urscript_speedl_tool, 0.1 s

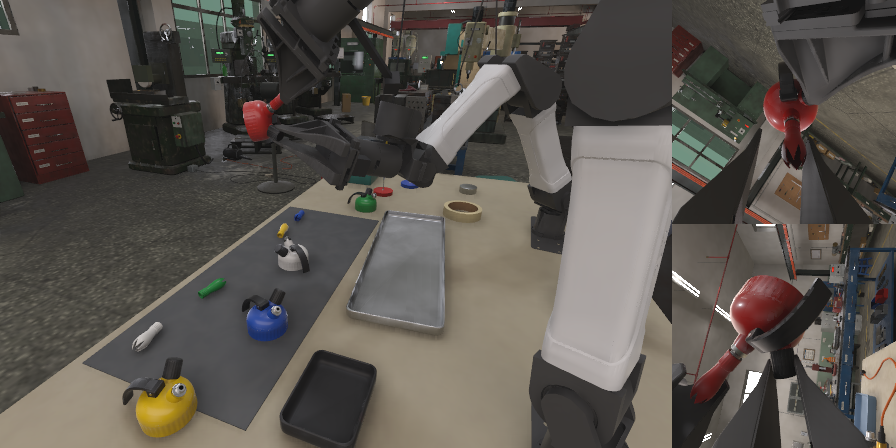R -84 101 536, -85 -24 -47, -30 95 6, 17. L -64 36 530, -73 57 38, -14 42 -90, 36. Camera 363, 0 43 90, 100 -1 0

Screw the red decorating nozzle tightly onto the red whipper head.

speedl(in_tool([0.000, 0.000, 0.000, 0.00, 0.00, 0.00]), a=5) # right
rq_move(230) # right
speedl(in_tool([-0.012, 0.010, -0.012, -0.02, -0.05, -2.26]), a=5) # left
rq_move(133) # left
